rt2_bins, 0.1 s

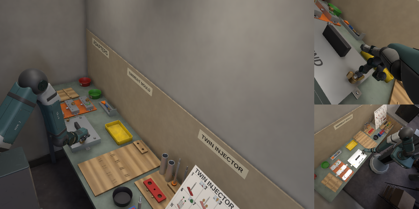R 307 -441 58, 19 -26 -95, 37 -87 32, 0, tips 56 86 90, 28 50 126, 6 44 75. Base. Camera -711 -75 1069, 63 -53 -57, -58 -81 12

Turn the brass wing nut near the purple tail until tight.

0 128 128 128 128 128 128 255 128 128 128 127 127 128 128 128 128 128 128 128
